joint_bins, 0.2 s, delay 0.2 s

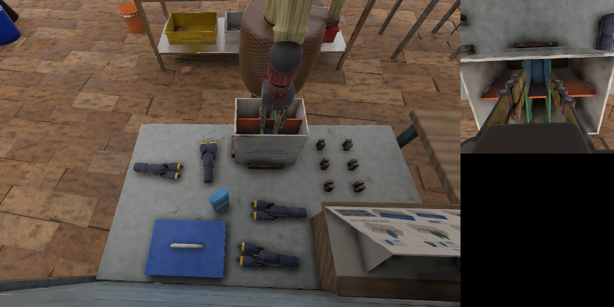R joints -9 11 43 103 1 23 -8, 475 72 201, 0 0 -100, 29 -96 0, 44. Torso joints 356. Base. Camera 951 101 821, -44 -18 -88, -32 95 -4

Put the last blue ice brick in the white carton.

132 128 121 123 128 140 137 92 128 128 128 128
